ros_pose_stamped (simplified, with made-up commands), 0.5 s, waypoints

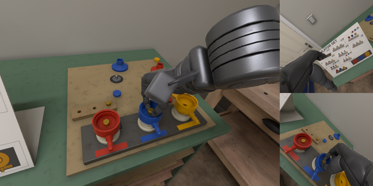R 387 -160 93, 0 0 -100, 98 21 0, 3, tips 16 33 124, 16 58 126, 7 45 63, -10 43 56, -22 42 51. L 329 401 333, 0 0 -100, -100 0 0, 96, tips 15 12 123, 21 -106 124, 4 -106 125, -13 -107 122, -28 -104 102. Base. Head -22 30. Camera 203 -33 345, 66 -32 -68, -36 -93 9
right_pose: {position: {x: 0.3867, y: -0.1605, z: 0.0933}, orientation: {x: 0.627, y: 0.779, z: -0.002, w: 0.001}}
right_gripper: {position: 0.0035}
right_thumb: {thumb_x: 0.0159, thumb_y: 0.0329, thumb_z: 0.1244}
right_index: {index_x: 0.0164, index_y: 0.0581, index_z: 0.1257}
right_middle: {middle_x: 0.0067, middle_y: 0.0446, middle_z: 0.0631}
right_ring: {ring_x: -0.0099, ring_y: 0.0431, ring_z: 0.0556}
right_little: {little_x: -0.0220, little_y: 0.0420, little_z: 0.0506}
left_pose: {position: {x: 0.3285, y: 0.4011, z: 0.3330}, orientation: {x: 0.707, y: -0.707, z: 0.000, w: 0.001}}
left_gripper: {position: 0.0960}
left_thumb: {thumb_x: 0.0150, thumb_y: 0.0120, thumb_z: 0.1231}
left_index: {index_x: 0.0211, index_y: -0.1056, index_z: 0.1242}
left_middle: {middle_x: 0.0040, middle_y: -0.1062, middle_z: 0.1253}
left_ring: {ring_x: -0.0126, ring_y: -0.1069, ring_z: 0.1215}
left_little: {little_x: -0.0282, little_y: -0.1044, little_z: 0.1022}
base: {forward: 0.0000, left: 0.0000, turn_left: 0.000}
head: {pan: -0.380, tilt: 0.516}

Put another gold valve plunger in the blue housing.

right_pose: {position: {x: 0.3873, y: -0.1600, z: 0.0936}, orientation: {x: 0.638, y: 0.770, z: -0.002, w: 0.001}}
right_gripper: {position: 0.0077}
right_thumb: {thumb_x: 0.0157, thumb_y: 0.0303, thumb_z: 0.1244}
right_index: {index_x: 0.0161, index_y: 0.0611, index_z: 0.1251}
right_middle: {middle_x: 0.0067, middle_y: 0.0441, middle_z: 0.0637}
right_ring: {ring_x: -0.0100, ring_y: 0.0434, ring_z: 0.0555}
right_little: {little_x: -0.0213, little_y: 0.0412, little_z: 0.0514}
left_pose: {position: {x: 0.3285, y: 0.4011, z: 0.3329}, orientation: {x: 0.707, y: -0.707, z: 0.000, w: 0.001}}
base: {forward: -0.0001, left: -0.0001, turn_left: 0.000}
head: {pan: -0.377, tilt: 0.516}
